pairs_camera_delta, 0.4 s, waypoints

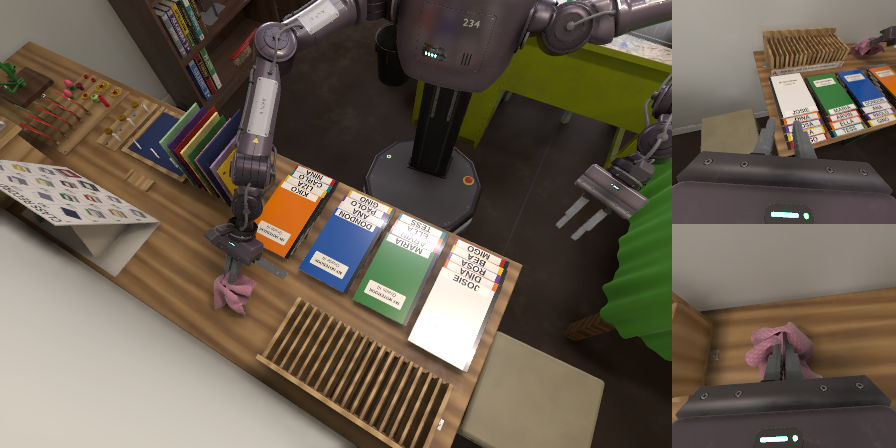R -259 129 913, -31 85 43, -84 -45 29, 4. L 472 9 750, -55 74 38, -65 -67 36, 24. Base. Camera 950, -8 -43 -90

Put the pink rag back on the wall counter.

R: position x=-30 y=-4 z=+5 rotation rx=+0.3 ry=+1.1 rz=+2.2 grip=-4 | L: position x=-1 y=+0 z=+0 rotation rx=-0.2 ry=+0.2 rz=+0.0 | base forward=+0 left=+0 turn_left=+0.0
